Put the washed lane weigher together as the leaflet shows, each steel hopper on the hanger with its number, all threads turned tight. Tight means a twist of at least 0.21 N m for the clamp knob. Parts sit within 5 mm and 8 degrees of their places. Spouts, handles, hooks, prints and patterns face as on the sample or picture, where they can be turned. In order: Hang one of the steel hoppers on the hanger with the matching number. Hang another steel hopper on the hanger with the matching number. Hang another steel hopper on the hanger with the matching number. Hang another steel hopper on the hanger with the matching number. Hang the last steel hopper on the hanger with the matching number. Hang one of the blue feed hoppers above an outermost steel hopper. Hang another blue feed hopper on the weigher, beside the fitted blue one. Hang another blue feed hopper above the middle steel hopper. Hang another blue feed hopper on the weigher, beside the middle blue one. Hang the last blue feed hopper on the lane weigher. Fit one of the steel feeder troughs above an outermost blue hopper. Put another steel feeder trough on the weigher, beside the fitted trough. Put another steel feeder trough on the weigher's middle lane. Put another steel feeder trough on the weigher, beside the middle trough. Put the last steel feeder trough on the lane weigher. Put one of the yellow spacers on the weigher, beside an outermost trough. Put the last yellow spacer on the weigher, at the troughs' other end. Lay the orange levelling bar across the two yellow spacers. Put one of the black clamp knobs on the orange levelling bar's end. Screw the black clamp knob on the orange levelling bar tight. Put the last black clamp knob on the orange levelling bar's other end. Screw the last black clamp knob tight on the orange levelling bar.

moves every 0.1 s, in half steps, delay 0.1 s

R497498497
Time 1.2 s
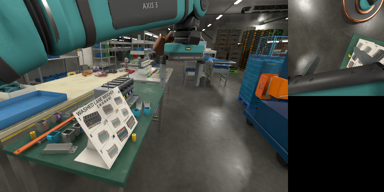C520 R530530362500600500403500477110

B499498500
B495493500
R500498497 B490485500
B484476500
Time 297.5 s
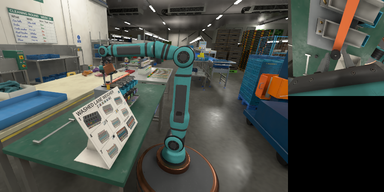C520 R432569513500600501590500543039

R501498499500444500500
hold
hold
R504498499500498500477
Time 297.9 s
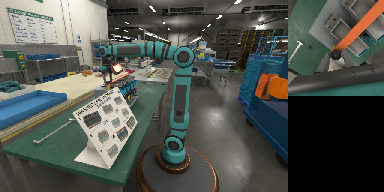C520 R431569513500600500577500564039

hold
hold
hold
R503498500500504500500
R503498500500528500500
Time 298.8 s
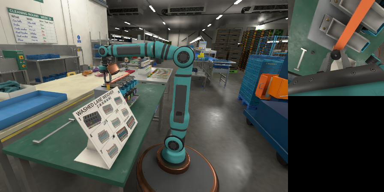C520 R431569513500600500595500530029

R504498499500656500500
R504498499500658500500
R506498500500660500500
R506498500500660500500
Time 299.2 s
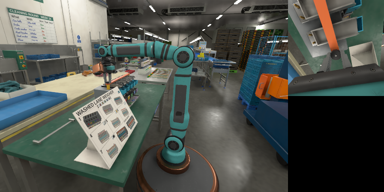C520 R431569513500600501587500451029

R506498500500660500500
R507498499500660500500
R507496499500660500500
R507496499500660500500
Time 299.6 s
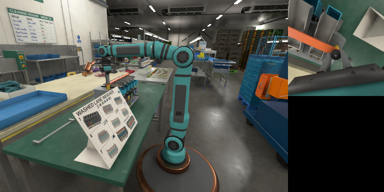C520 R431569513501600500522500402029

R506496497499660501500
R506496497499660501500
R507496496499660501500
R507496496499660501500
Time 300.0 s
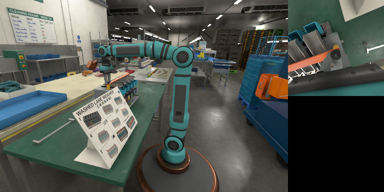C520 R431569513501600500443500418029

R507496496499660501500
R506496495499658501500
R504496496499658501500
R504496496500658503500
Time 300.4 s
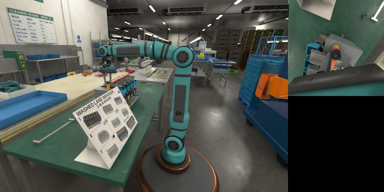C520 R431569513500600499401500487029

R504496496501660501500
R504496496501660501500
R504496496501660501500
R504496496501660501500
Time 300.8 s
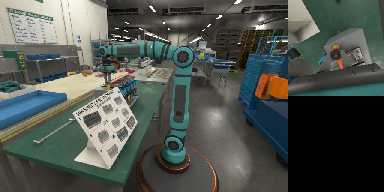C520 R431569513500600499424500565029

R503496497501656501500
R503496497501642501500
R503496497500618500500
R503496497500580500500
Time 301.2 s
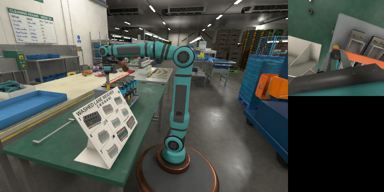C520 R431569513499600500490500600029

hold
hold
hold
hold
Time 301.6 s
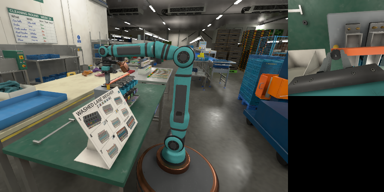C520 R431569513499600500509500600029

hold
R503496497500502500510
hold
hold
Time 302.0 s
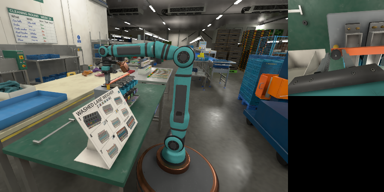C520 R432569513499600500510500600039

hold
R501498499500496500500
R501498499500484500500
R501496499501466501500
R501496499501440501500
